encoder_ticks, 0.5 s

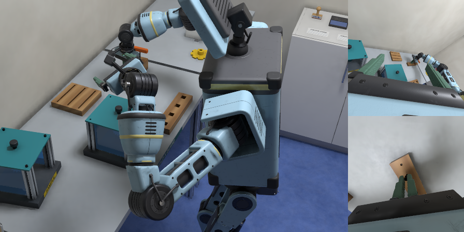R joints 96 51 -112 64 100 -68 -54, 526 -471 69, 1 0 -100, 90 -43 0, 9. L joints 72 59 -13 131 93 -69 -137, 377 196 531, 61 -74 -29, -63 -68 39, 110. Torso joints 514. Base. Camera -10 1374 1325, 13 -77 -62, -98 -19 3
3144,2633,772,2771,3185,1275,1432,9,2868,2715,1895,3541,3110,1262,488,110,514,0,0,2048

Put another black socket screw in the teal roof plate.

3241,2644,782,2976,3149,1200,1333,0,2867,2715,1895,3540,3109,1262,487,110,514,0,0,2048
